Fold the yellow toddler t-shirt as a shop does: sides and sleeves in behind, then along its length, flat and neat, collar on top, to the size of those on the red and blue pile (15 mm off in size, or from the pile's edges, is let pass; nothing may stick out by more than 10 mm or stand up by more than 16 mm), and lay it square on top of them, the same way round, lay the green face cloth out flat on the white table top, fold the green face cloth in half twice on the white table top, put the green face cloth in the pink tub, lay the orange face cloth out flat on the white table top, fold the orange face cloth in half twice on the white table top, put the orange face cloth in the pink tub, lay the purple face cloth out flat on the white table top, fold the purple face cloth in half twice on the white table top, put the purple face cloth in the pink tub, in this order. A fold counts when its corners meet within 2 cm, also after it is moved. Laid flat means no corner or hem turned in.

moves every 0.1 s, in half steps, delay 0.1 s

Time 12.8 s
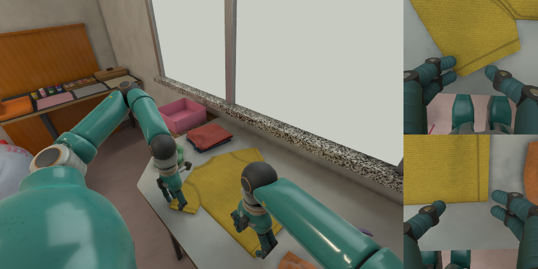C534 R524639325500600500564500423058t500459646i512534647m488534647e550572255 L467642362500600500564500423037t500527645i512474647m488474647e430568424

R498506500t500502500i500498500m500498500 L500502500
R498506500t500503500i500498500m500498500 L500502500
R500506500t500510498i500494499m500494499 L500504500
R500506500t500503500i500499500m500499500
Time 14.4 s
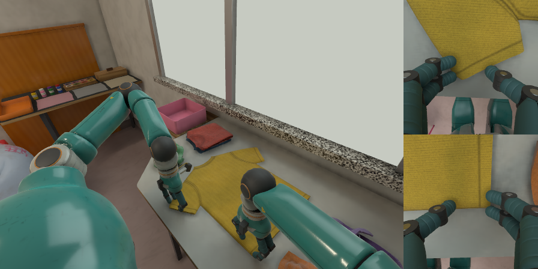C534 R524643325500600500564500423039t500472645i512527647m488527647e550574255 L467644362500600500564500423037t500527645i512474647m488474647e430569424

hold
hold
hold
R500502500 L502504502
R500506502 L504506503
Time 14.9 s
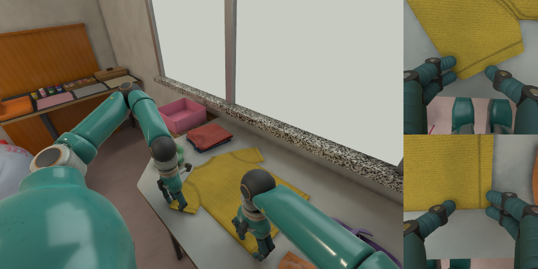C534 R524644325500600500564500423039t500472645i512527647m488527647e550575255 L467644362500600500564500423037t500527645i512474647m488474647e430569424

R500508502 L502508502
R500506502 L502506500
L500504500
Lt500501500
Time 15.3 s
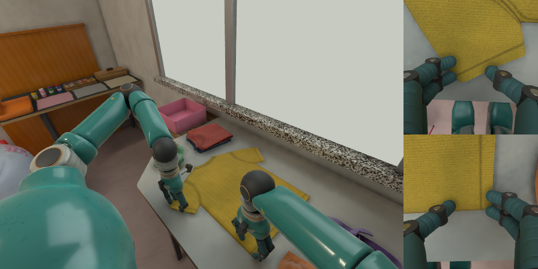C534 R524645325500600500564500423039t500472645i512527647m488527647e550575256 L468645363500600500564500423037t500527645i512474647m488474647e430570424

hold
hold
R500502500 L500504500
R500504500i500499500 Lt500501501i500499500
R500506500 L500506500
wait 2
Lt500500501
Rt500506499i500495499m500495499 Lt500496499i500502500m500503499
Rt500513497i500490498m500489498 Lt500492498i500505499m500506499
